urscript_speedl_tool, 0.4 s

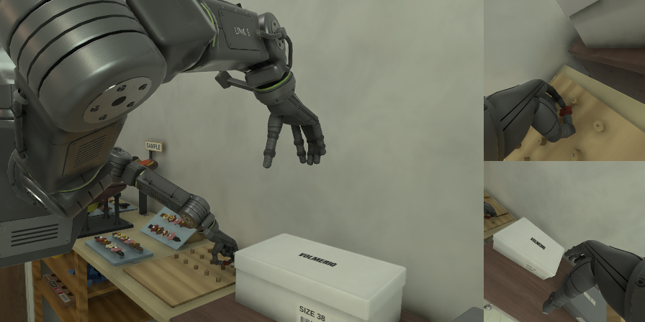R 79 76 613, 0 100 0, 73 0 68, 81, tips 13 -10 103, 18 89 104, 3 90 105, -11 90 102, -24 88 86. L -39 455 1061, 0 100 0, -86 0 -50, 7, tips 14 -25 90, 15 -52 91, 6 -36 55, -8 -33 50, -18 -33 45. Base. Camera 494, 0 13 99, 100 -2 0

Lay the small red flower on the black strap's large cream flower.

speedl(in_tool([0.000, 0.000, 0.000, 0.00, 0.00, 0.00]), a=5) # right
rq_move(0) # right
set_thumb([0.000, 0.000, 0.000]) # right
set_index([0.000, 0.000, 0.000]) # right
set_middle([0.000, 0.000, 0.000]) # right
set_ring([0.000, 0.000, 0.000]) # right
set_little([0.000, 0.000, 0.000]) # right
speedl(in_tool([0.000, 0.000, 0.000, 0.00, 0.00, 0.00]), a=5) # left
rq_move(255) # left
set_thumb([0.000, 0.000, 0.000]) # left
set_index([0.000, 0.000, 0.000]) # left
set_middle([0.000, -0.003, -0.002]) # left
set_ring([0.000, 0.000, 0.000]) # left
set_little([-0.001, -0.002, -0.002]) # left
set_base([0.000, 0.000, 0.000])
